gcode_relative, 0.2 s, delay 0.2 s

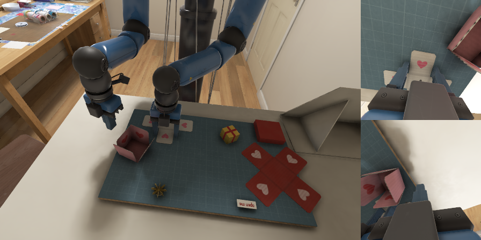R 483 -235 80, 0 0 -100, -30 -96 0, 0. L 441 -58 30, 0 0 -100, 1 -100 0, 63. Base. Camera 849 10 537, -68 -3 -73, -12 99 6

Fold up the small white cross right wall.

T1 G91 G1 X0.9 Y-0.5 Z1.7 A0.0 B0.0 C1.0 S0.1
T2 G91 G1 X-1.2 Y0.5 Z13.8 A-0.6 B-0.3 C0.0 S22.5
